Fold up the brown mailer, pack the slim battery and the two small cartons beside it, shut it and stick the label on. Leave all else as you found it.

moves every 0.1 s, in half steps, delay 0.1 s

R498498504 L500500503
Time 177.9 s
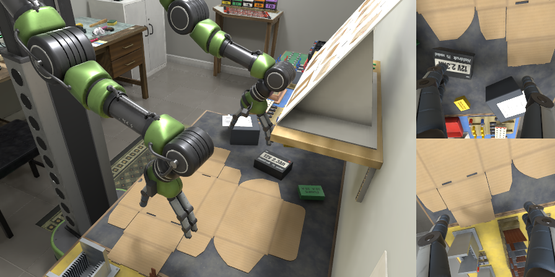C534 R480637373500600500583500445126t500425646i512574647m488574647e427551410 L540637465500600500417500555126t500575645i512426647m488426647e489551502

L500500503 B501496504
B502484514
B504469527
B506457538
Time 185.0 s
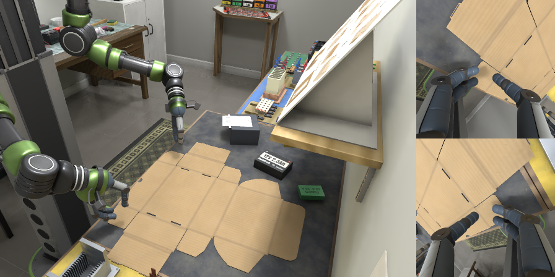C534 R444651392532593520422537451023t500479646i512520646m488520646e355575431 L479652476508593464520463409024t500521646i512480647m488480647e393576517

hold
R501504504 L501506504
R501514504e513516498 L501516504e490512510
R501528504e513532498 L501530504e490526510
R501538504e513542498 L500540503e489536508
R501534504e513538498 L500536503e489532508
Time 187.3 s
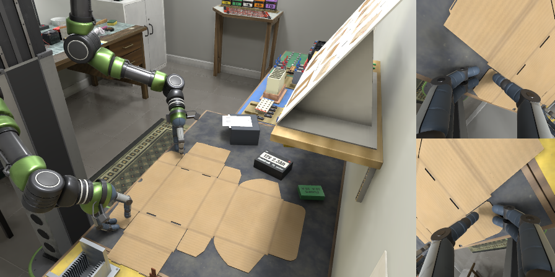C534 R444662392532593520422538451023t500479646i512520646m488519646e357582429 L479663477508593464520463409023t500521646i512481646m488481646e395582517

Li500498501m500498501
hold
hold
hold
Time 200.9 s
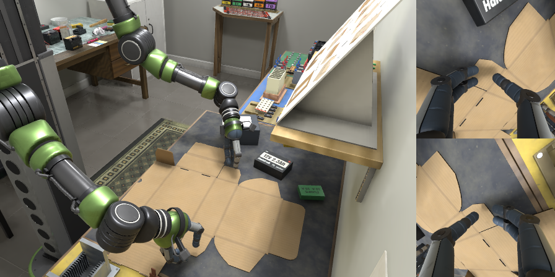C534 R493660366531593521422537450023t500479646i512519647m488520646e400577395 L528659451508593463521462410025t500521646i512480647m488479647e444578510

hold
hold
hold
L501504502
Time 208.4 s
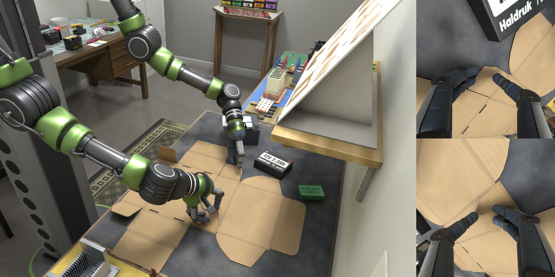C534 R507661398531593521422537449024t500479645i512520647m488519646e404578405 L531662457508593464520463409027t500521646i512480647m488474648e450577510

Rm500516506 L493470490493500500500m500512498
Rm500517506 L491464487487500499500m500513497
L489460481482500498500m500515496
Ri500502501 L491476487480500497500m500517496
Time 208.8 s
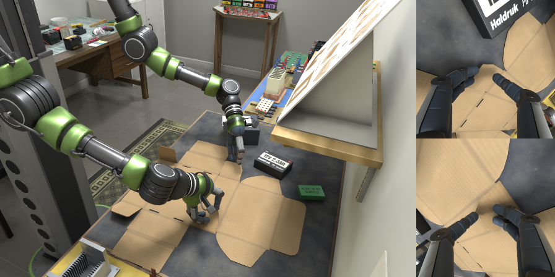C534 R507661398531593521422537449024t500479645i512521647m488519646e404578405 L530656456509592462520460410028t500521646i512480647m488472648e446578511

Rm500518505 L502504506m500503499
L511536526m500495501
L518560539
Rm500520505 L515558531m500495501
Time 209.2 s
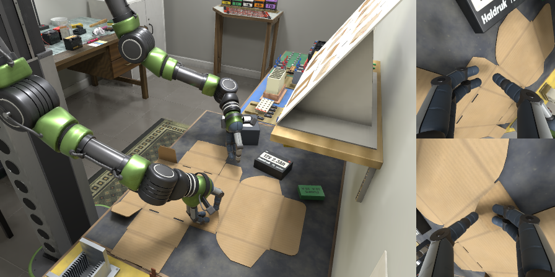C534 R506661398531593521422537449024t500479645i512520647m488518646e404578404 L529655455510588454519453414022t500521646i512480647m488485645e445578512

L505542511
Ri500502500m500520505 L500514493
Ri500501500 L496490483
Rm500520505 L495470482500500500500
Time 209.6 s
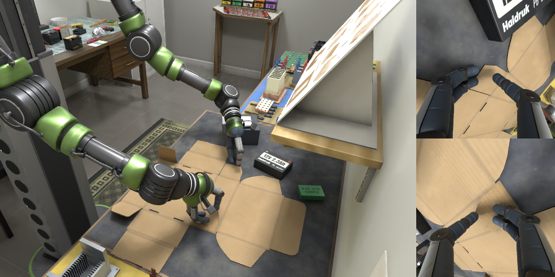C534 R507661398531593521422537449024t500479645i512521647m488519646e404578404 L530661458510588454519452414024t500521646i512480647m488480646e450576512

L493462480497500500500
Rm500521505 L491460477494500499500
L489462471494500499500
Ri500501500 L484468463494500499500
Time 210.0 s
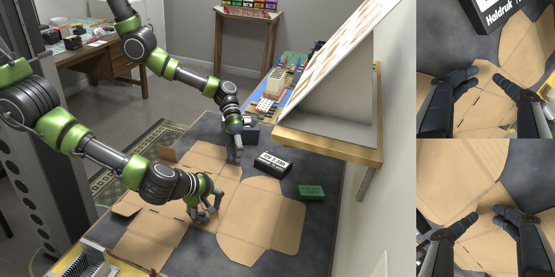C534 R507661398531593521422537449024t500479645i512521647m488519646e404577404 L529655454511588453519452414024t500521646i512480647m488480646e445578512

Ri500499500 L483474455
Rm500522505 L480482451498500501500
L481488445504500502500
L479496442510500503500
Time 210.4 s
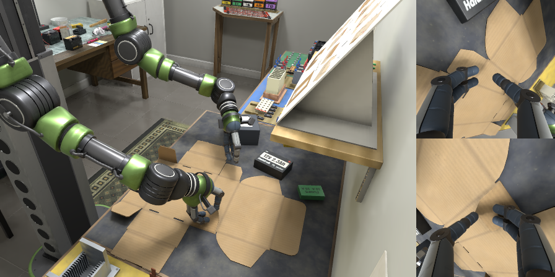C534 R507661398531593521422537449024t500479645i512521647m488519646e404577404 L526650447511587451519450415024t500521646i512480647m488480646e440580511

L477504436515500504500
Rm500523505 L478514435518500505500
L478524437518500505500
L482534447514500502500
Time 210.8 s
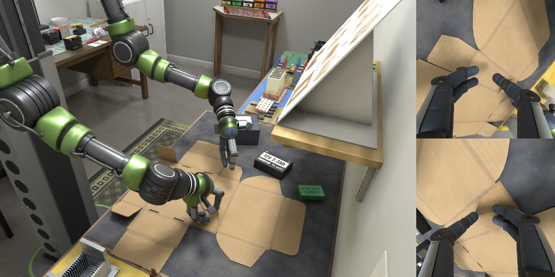C534 R507661398531593521422537449024t500479645i512520647m488519646e404577404 L522650438509590458520456412024t500521646i512480647m488480646e439580508

L484542457
L489544466
Rm500524504 L493544476
R499516506 L493544483
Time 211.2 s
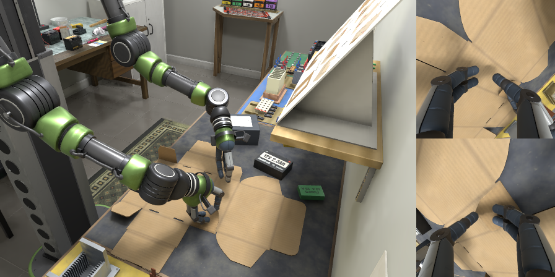C534 R507661398531593521422537449024t500479645i512520647m488519646e404577405 L519655430509593463520462410024t500521646i512480647m488480646e441579504

R497506507 L495546489
R499498508m500524505 L498538494
R499492513 L499526498
R499484516499502498500
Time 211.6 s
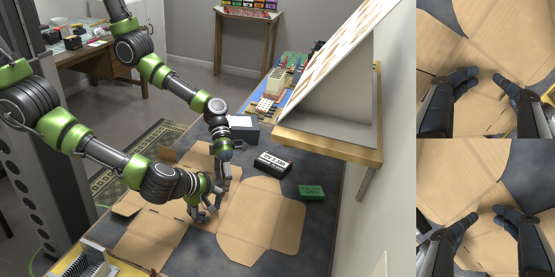C534 R507660399531593521422537449025t500479645i512520647m488522647e403578405 L518662427508593463520462410024t500521646i512480647m488480646e444578502

R495478513m500518502 Lm500499501
R486460505m500512501 Li500498501
R475430493m500503500 Li500497502m500498502
R458422483500500500500m500495499 Lm500497502
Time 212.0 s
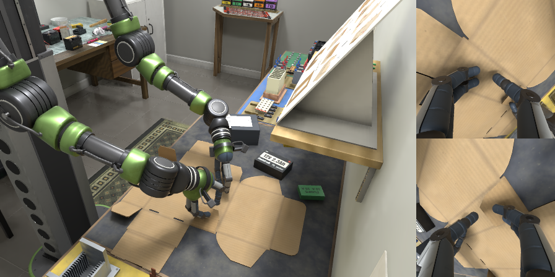C534 R507656400531593521422538450034t500479645i512520647m488540651e400579406 L519662427509593463520462410022t500521646i512482646m488482645e444578501

R442434480m500488498 Li500496502
R423454478504500502500m500483497 Lm500496502
R407466475506500501500m500486497
R391474474508500501500m500490498 Li500495502m500496502
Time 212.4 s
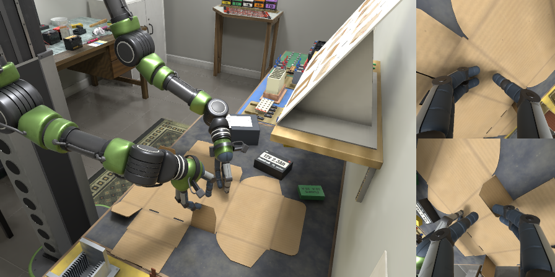C534 R499645397532593521422538450029t500479645i512520647m488530649e389582408 L519662427509593463520462410022t500521646i512482646m488482646e444578501

R381482476 Lm500495502
R377492482507500503500
R376502487507500503500 Li500495501
R375510490508500501500 Li500494501m500495502
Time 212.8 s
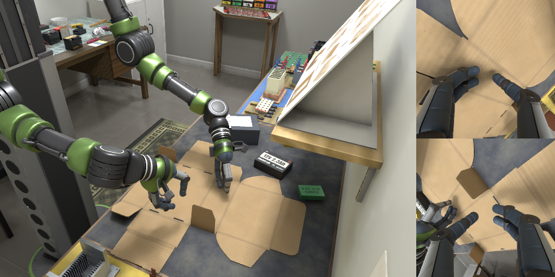C534 R481642393531592525422540452025t500479645i512520647m488520647e375584413 L519662427509593463520462410023t500521646i512481647m488481646e444578501

R374514491507500500500 Lm500494502
R376522494507500500500
R381534498507500503500
R396546502507500503500
